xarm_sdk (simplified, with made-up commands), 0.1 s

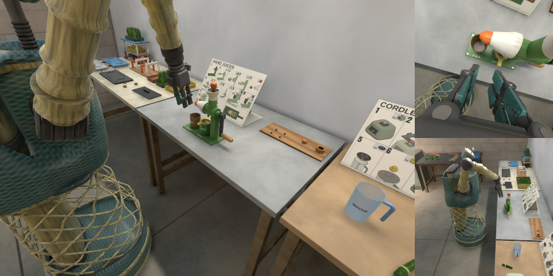R 526 -142 197, 21 3 -98, 15 -99 0, 30. Base. Camera 116 -908 586, 48 67 -56, 83 -56 3
arm.set_servo_cartesian([526.2, -141.9, 196.7, 180.0, -12.5, 8.7])
arm.set_gripper_position(227)
base.move(0.0, 0.0, 0.0)

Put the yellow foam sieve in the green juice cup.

finish()
